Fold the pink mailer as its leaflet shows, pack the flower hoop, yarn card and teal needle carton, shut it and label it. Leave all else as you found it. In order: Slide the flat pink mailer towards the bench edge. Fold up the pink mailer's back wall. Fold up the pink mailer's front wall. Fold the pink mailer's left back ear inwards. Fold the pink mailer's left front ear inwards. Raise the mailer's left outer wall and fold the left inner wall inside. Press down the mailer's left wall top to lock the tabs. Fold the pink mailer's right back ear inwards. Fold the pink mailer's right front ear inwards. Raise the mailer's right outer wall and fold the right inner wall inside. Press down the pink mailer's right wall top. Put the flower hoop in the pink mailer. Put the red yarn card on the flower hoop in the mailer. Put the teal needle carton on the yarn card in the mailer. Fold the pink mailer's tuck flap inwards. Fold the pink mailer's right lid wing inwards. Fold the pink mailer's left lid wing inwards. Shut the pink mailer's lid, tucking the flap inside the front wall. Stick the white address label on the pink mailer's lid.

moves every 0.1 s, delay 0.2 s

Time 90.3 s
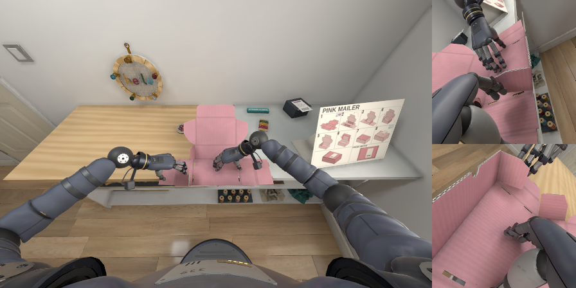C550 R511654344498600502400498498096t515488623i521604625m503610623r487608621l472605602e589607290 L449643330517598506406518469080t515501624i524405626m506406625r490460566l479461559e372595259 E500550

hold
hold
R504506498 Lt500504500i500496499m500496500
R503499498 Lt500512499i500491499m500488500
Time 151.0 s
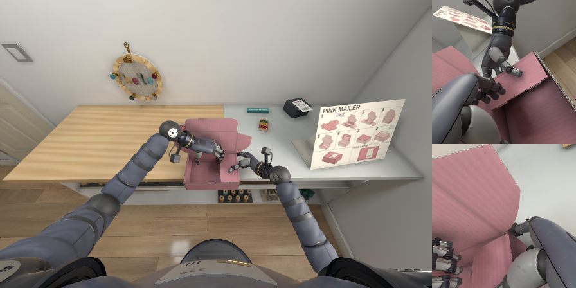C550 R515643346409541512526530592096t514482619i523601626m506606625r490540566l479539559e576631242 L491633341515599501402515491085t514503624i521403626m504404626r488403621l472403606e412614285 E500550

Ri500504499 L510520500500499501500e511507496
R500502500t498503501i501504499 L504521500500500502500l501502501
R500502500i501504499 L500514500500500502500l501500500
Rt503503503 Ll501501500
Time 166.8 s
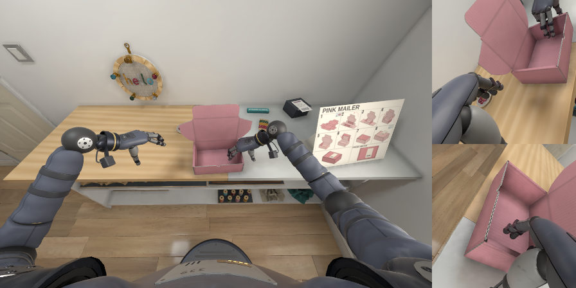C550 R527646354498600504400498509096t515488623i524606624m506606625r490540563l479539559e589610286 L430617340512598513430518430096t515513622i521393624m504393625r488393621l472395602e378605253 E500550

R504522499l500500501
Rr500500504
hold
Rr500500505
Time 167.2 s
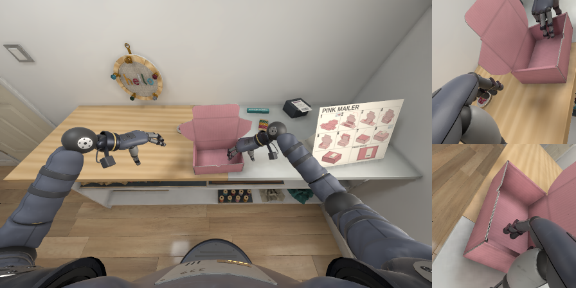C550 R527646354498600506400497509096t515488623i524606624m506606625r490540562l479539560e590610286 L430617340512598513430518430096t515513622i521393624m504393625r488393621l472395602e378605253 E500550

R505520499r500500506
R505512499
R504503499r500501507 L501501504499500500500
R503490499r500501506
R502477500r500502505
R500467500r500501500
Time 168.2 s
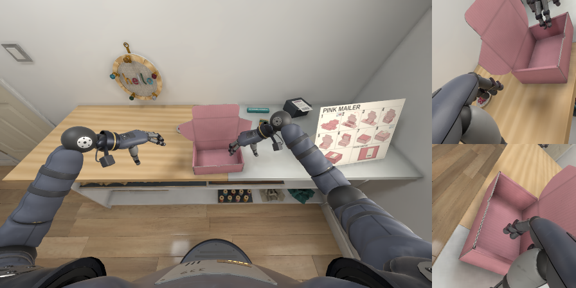C550 R528632353500600501400500510096t515488623i524606624m506606625r490541569l479539560e591605289 L430617340512599512430517430096t515513622i521393624m504393625r488393621l472395602e378605252 E500550

R500500500
hold
hold
hold
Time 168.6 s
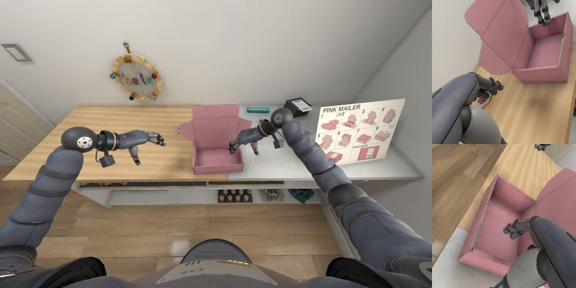C550 R528632352500600500400500510096t515488623i524606624m506606625r490540567l479539560e591605289 L430617340512599512430517430096t515513622i521393624m504393625r488393621l472395602e378605252 E500550

hold
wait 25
Rt500498500i500503500m500501500
Rt500492497i499510496m500506497r500499506l500500502
Rt498484492i498517489m499513492r497514534l500502521
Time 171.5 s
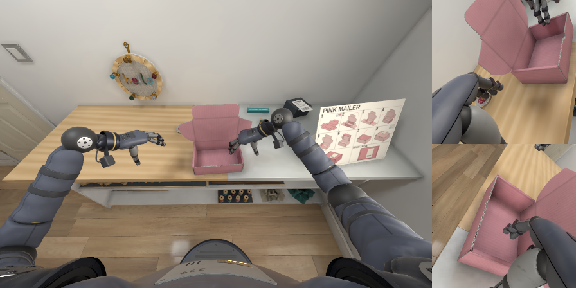C550 R528632352500600500400500510096t515488623i524607624m506606625r490540567l479539560e591605288 L430617340512599512430517430096t515513622i521393624m504393625r488393621l472395602e378605252 E500550

Rt500480487i497518487m498520486r495551548l496527543
Rt500483486i498515487m498515488r496585530l490568534
Rt503490491m499511491r498570508l488579506
Rt500496495m499506495r502543490l494559481
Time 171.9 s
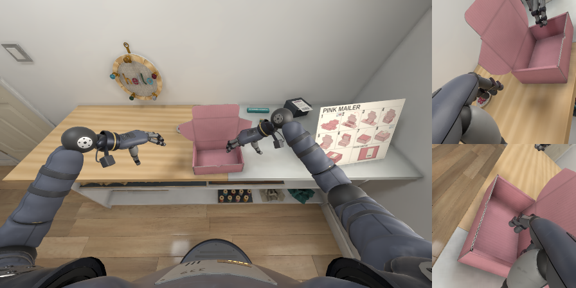C550 R528632352500600500400500510096t515467611i521626611m505625613r485586616l474565604e591605288 L430617340512599512430517430096t515513622i521393624m504393625r488393621l472395602e378605252 E500550

Rr502516492l500525481
Rl502509491
hold
hold
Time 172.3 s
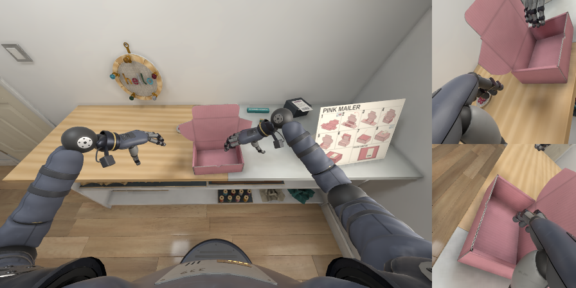C550 R528632352500600500400500510096t515464606i521630607m504630608r487630605l469624584e591605288 L430617340512599512430517430096t515513622i521393624m504393625r488393621l472395602e378605252 E500550

hold
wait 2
R501499500500500501500
R501497500501501502500e499504496
R502496499501503503500e498507493
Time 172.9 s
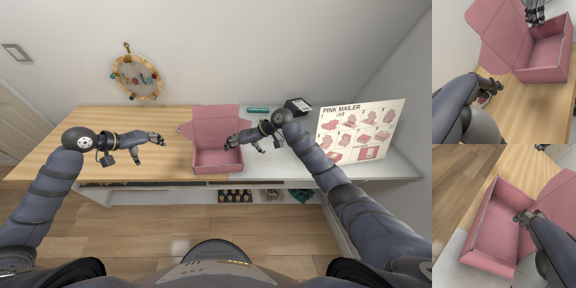C550 R528632352499600500400499510096t515464606i521630607m504630608r487630605l470624585e591605288 L430617340512599512430517430096t515513622i521393624m504393625r488393621l472395602e378605252 E500550

R503494499501504505500e498509491 Le503503500
R505493498501505506500e497511489
R508492498501506507500e497513486
R512491498501508508500e496514484
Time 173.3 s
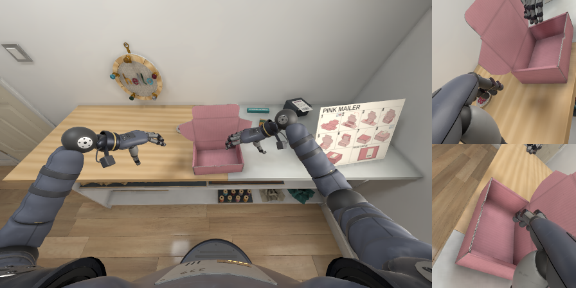C550 R529630352493600502401492515096t515464606i521630607m504630608r487630605l470624585e590609284 L430617340512599512430517430096t515513622i521393624m504393625r488393621l472395602e379606252 E500550

R517491497501509508500e496515481
R522492496501511508500e496516478
R528494494501513508500e496517475
R533496492501514507500e495517472
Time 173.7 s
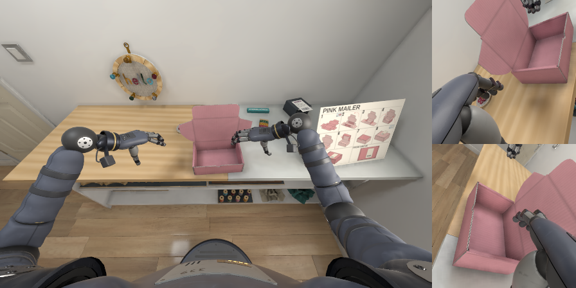C550 R536626351481598506406480529096t515464606i521630607m504631608r487630605l470624585e588616276 L430617340512599512430517430096t515513622i521393624m504393625r488393621l472395602e379606252 E500550

R539498489501515506500e495515470
R544500486500517506500e495514468
R548502481500518504500e495513466
R552504477499518503500e495511465
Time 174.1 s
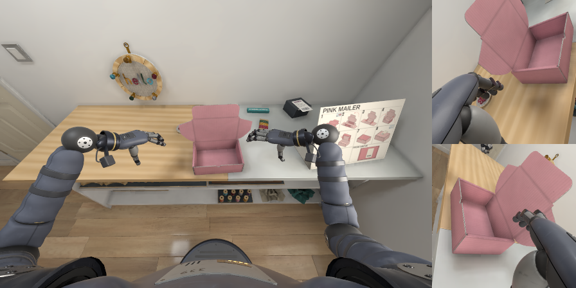C550 R553625346472595513419470550096t515464606i521630607m504631608r487630605l470624585e586623262 L430617340512599512430517430096t515513622i521393624m504393625r488393621l472395602e379605252 E500550

R553505473498519502500e495509465
R553506468498519500500e496507464
R552506464498519498500e496505464
R550506462497518497500e496503465
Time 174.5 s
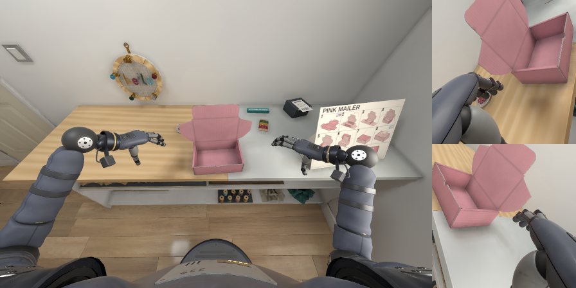C550 R576627335474595519438468571096t515464606i521630607m504631608r487630605l470624585e584627246 L430617340512599512430517430096t515513622i521393624m504393625r488393621l472395602e379606252 E500550

R547505460496517496500e496501467
R543503460496516496500e496500469
R538501461496515496500e496499472
R532500464496513496500e497498475
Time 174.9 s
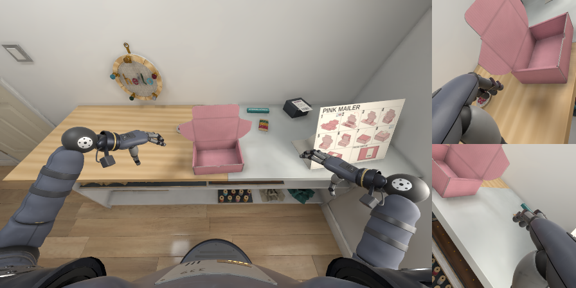C550 R598629317484596521458474587096t515464606i521630607m504631608r487630605l470624585e582628231 L430617340512599512430517430096t515513622i521393624m504393625r488393621l472395602e379606252 E500550

R526499468497511496500e497497479
R521499473497509496500
R516499479497507497500
R511499486498504498500
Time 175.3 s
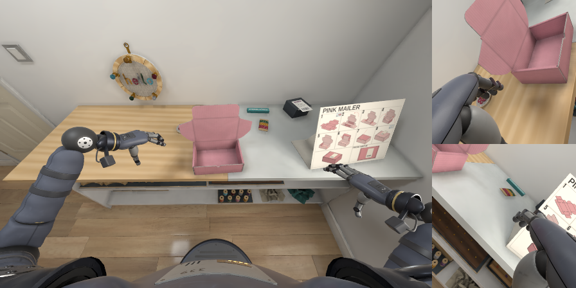C550 R610629303493598519473480594096t515464606i521630607m504631608r487630605l470624585e580627221 L430617340512599512430517430096t515513622i521393624m504393625r488393621l472395602e379606252 E500550

R505499492499502498500
hold
R500500500
hold
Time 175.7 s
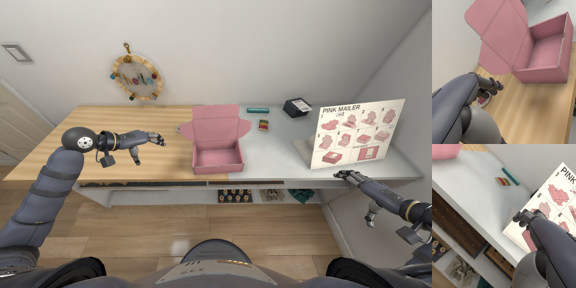C550 R614628298496598517477482596096t515464606i521630607m504631608r487630605l470624585e580627218 L430617340512599512430517430096t515513622i521393624m504393625r488393621l472395602e379606252 E500550

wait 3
R500500500
hold
hold
B505500508
B514500524
L499501501 B524501541
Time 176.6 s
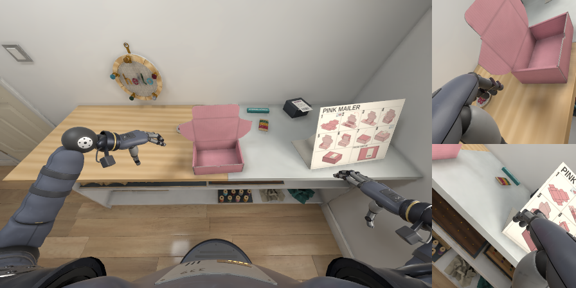C550 R614628299496598517477482596096t515464606i521630607m504631608r487630605l470624585e580627219 L430617340512599512430517430096t515513622i521393624m504393625r488393621l472395602e378606253 E500550

R498501505 B532502554
B537502562
B540502565
L499500499 B540502565
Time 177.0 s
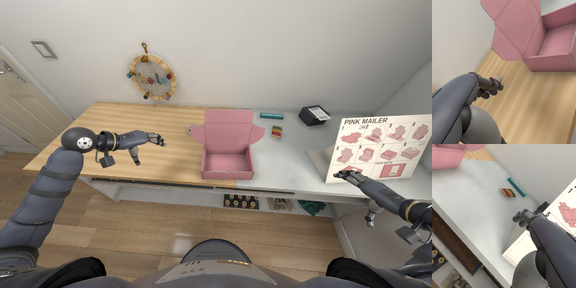C550 R613629299496598517477482596096t515464606i521630607m504631608r487630605l470624585e580627218 L429617340512599512430517430096t515513622i521393624m504393625r488393621l472395602e378605252 E500550

B537502562
B531502553
B523501540
B514501523
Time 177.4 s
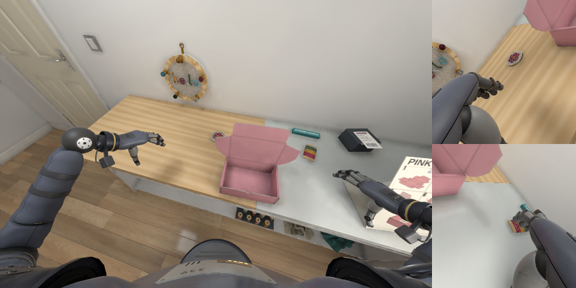C550 R613629298496599517477483596096t515464606i521630607m504631608r487630605l470624585e580627218 L429617339512599512430517430096t515513622i521393624m504393625r488393621l472395602e378605251 E500550

R501499496 L502498498
R502499496
hold
hold
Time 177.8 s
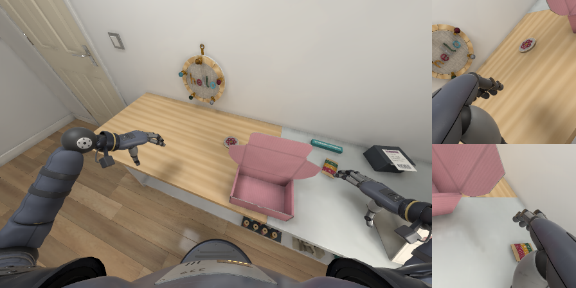C550 R614628298496599517477483596096t515464606i521630607m504631608r487630605l470624585e580626218 L430617340512599512430517430096t515513622i521393624m504393625r488393621l472395602e379605252 E500550

hold
hold
hold
hold
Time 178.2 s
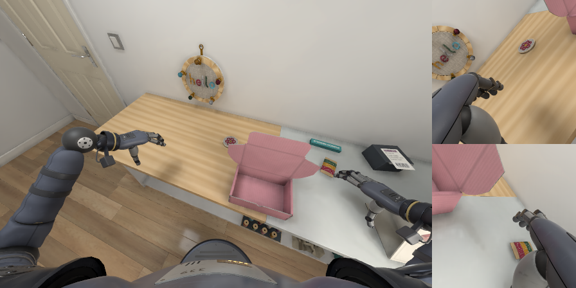C550 R614628298496598517477483596096t515464606i521630607m504631608r487630605l470624585e580626218 L430617340512599512430517430096t515513622i521393624m504393625r488393621l472395602e379606252 E500550

hold
hold
hold
hold
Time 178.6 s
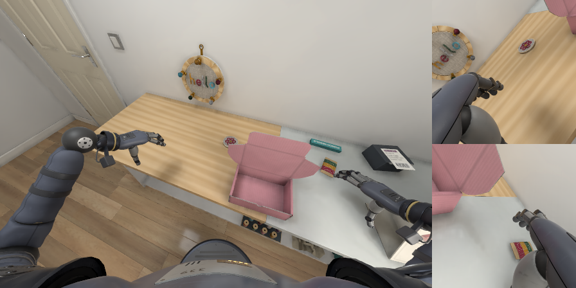C550 R614628298496598517477483596096t515464606i521630607m504631608r487630605l470624585e580626218 L430617340512599512430517430096t515513622i521393624m504393625r488393621l472395602e379605252 E500550

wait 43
Rt500501501i500498502m500499501r500499501l500499501 L503501502t500497501i500502501m500502500r500502500l500501501
Rt500508507i500490508m500490508r500491508l502491509 L519506510499499501500t500505497i500494497m500494497r500494497l500496497
Rt500512510i500487510m500488510r500488510l502489511 L536512519499498501500t500506496i500493496l501496497
Rt500511509i500486510m500488510r500488509l501488510 L544514524499498501500i500494496
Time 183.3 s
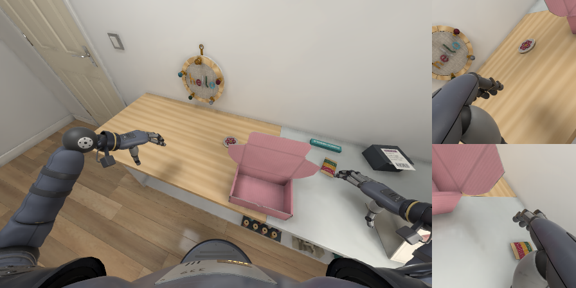C550 R614628298496598517477482596096t515464607i521629608m504630609r488630605l470622587e580627218 L431618341512599512431517430096t515512623i521394624m504394625r488394621l472396603e380607255 E500550

Rt500508505i500487508m500488508r500487508l500489508 L545514524498498501500
Rt500505503i500488507m500487507r500488507l500488508 L544514523498498502500r500499499l499497498
Rt500504502i500489506m500487505r500489505l500490505 L543514523499497502500t500501500
Rt500504503i500489504m500488503r500489503l500496502 L544513524499497501500e539511527
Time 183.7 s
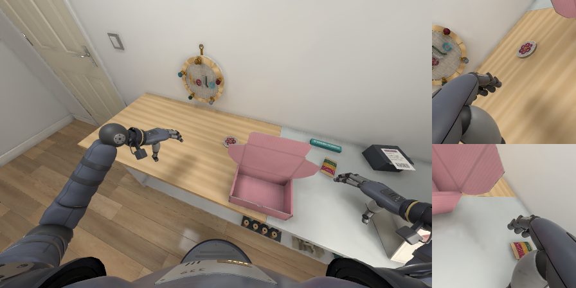C550 R614628298496598517477483596096t515477617i521612621m504614621r488614617l472604602e580627218 L450624351509599509432513427096t515518619i521388620m504387622r488387618l473394601e393612270 E500550

Rt500506503i500489502m500489501r500490501l500499501 L544513524499498501500l499496497
Rt500508504i500493500m500494500l500500501 L544514523499498501500
Rt500512504i500496500m500495500r500495500 L543514523499498501500
Rt500511503 L543514523499498501500
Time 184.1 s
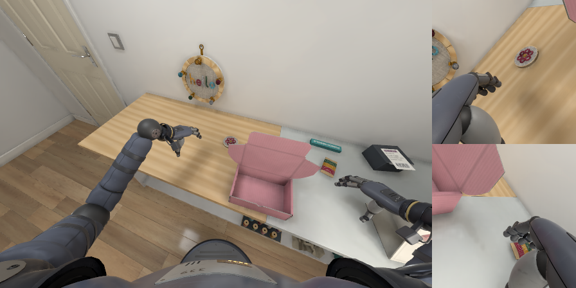C550 R614628298496598517477483596096t515483621i521597626m504599625r488600621l472599605e580627218 L469630362507600507435510425096t515519619i521388620m504387622r488386618l473393601e410616282 E500550

Rt500509502 L544514524499497501500l499496497
Rt500504501 L544514524499497501500e532489524
Rt500507501i500497500m500498500 L544514524499498501500e531485524
Rt500502500i501500500m501500500 L542515524499498501500l499496497
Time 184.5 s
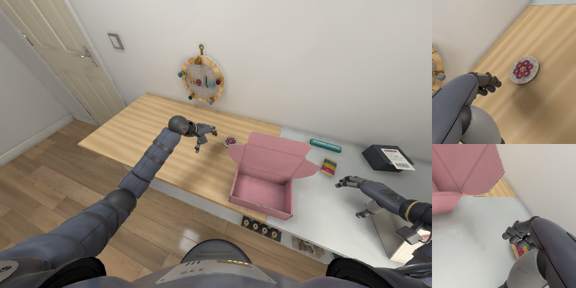C550 R614628298496598517477483596084t515496624i521595626m504596625r488597621l472597606e580627218 L491637373504600504438506422096t515519619i521388620m504387622r488386618l473392600e427613293 E500550

Rt500506501i500498500m500498500 L543515523499497501500
Rt500499499i500502500m500501500l500499501 L544514523499497501500e543477520
L541513522499498501500e537469522
Rl500500501 L524508514e522478514
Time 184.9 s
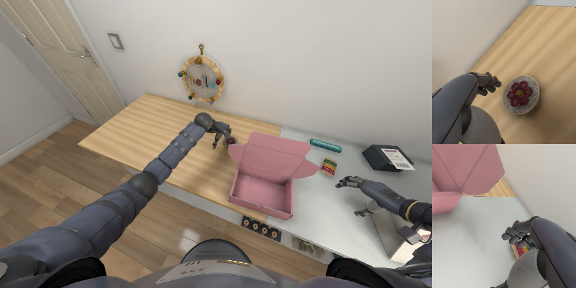C550 R614628298496598517477483596078t515500625i521594626m504594625r488596621l472597606e580626218 L508643382502600502440503420096t515519619i521388620m504387622r488386618l472390599e445604302 E500550

L506503505
hold
hold
hold
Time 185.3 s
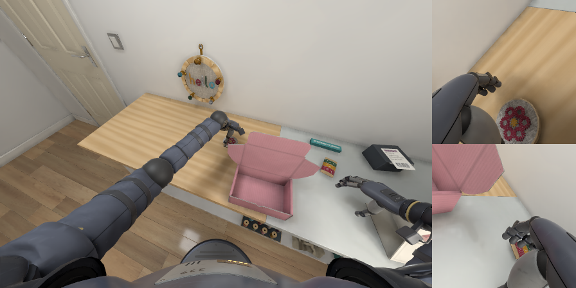C550 R614628298496598517477483596082t515498624i521595626m504595625r488596621l472596607e580626218 L517646387501600501441501419096t515519619i521388620m504387622r488386618l472390598e451598306 E500550

Ll500499499
L501505500
L501512499e500498501
L501515499e498497503
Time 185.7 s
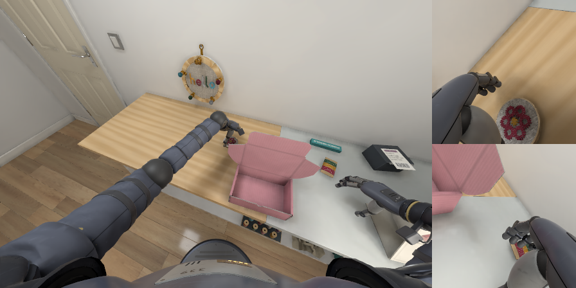C550 R614628298496598517477482596082t515498624i521595626m504595625r488596621l472595607e580626218 L517646387501600501441502419096t515519619i521388620m504387622r488386618l472390599e451599306 E500550

L500512500e498497502
L500510500500499500500e500498501
L500508500e500498501
L500506500e500499501
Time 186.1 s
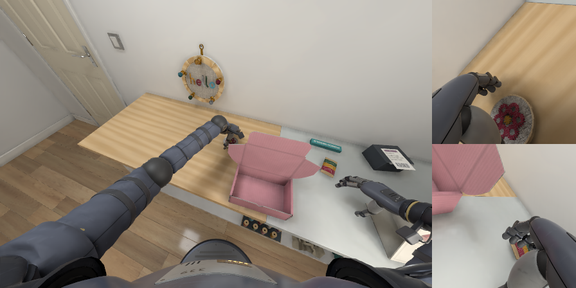C550 R614628298496598517477482596082t515498624i521595626m504595625r488596621l472595607e580627218 L517653387501600501442502419096t515519619i521388620m504387622r488386618l473391599e451597307 E500550

L499503500
hold
hold
Ll499497498
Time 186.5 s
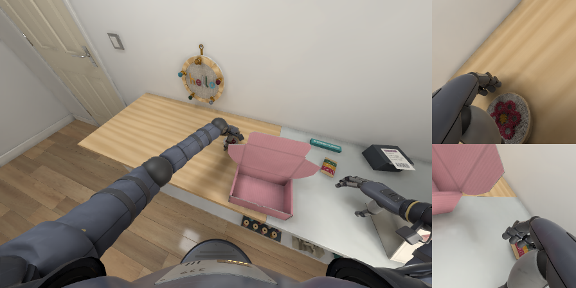C550 R614628298496598517477483596082t515498624i521595626m504595625r488596621l472595607e580626218 L517654387501600501442502419096t515519619i521388620m504387622r488386618l473391599e451597307 E500550

Lt500493504i500506504m500509503r500508504l499510506
Lt500489505i500510505m500512503r500511504l500513508
Lt500489505i500512505m500512503r500511503l500512507
Lt500490502i500512502m500509501r500510501
Lt500492501i500510501m500513500r500513500l500506503
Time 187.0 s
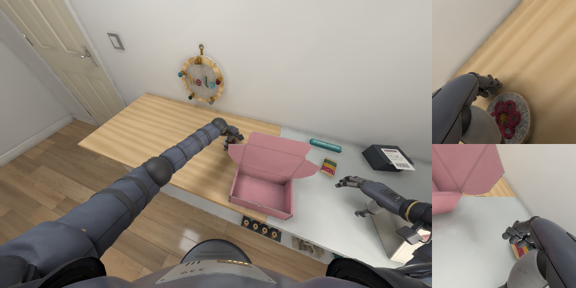C550 R614628298496598517477482596082t515498624i521595626m504595625r488596621l472595607e580627218 L517654387501600501442502419096t515512623i521394624m504397625r488395621l472401605e451597307 E500550

Lt500493500i500512500m500511500r500512500l500504502
Lt500501500i500504500m500499500r500505500l500504501
Lt500495501i500499500m500501500r500503500
Lt500487502i500500501
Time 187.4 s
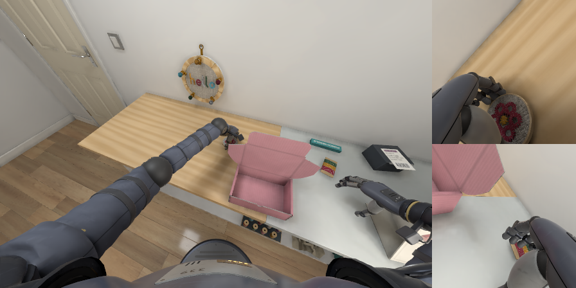C550 R614628298496598517477482596082t515498624i521595626m504595625r488596621l472595607e580627218 L517654387501600501442502419085t515507624i521407625m504406625r488409621l472407608e451597307 E500550

Lt500482502i500505501m500504500
Lt500483502i500508501m500506500r500503500
hold
hold
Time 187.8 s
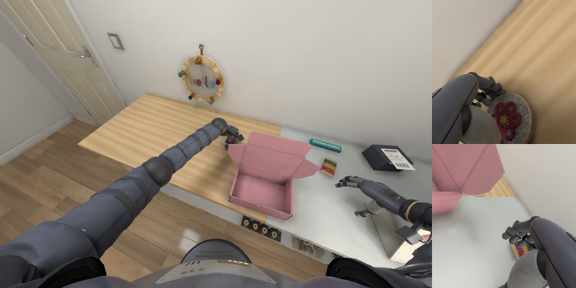C550 R614628298496598517477482596082t515498624i521595626m504595625r488596621l472595607e580627218 L517654387501600501442502419084t516504624i521406626m504404625r487409621l473412609e451597307 E500550

L500495500
L500488499e493495504
L500478499e487488509
L500470499e485483512
L500466500e488483511
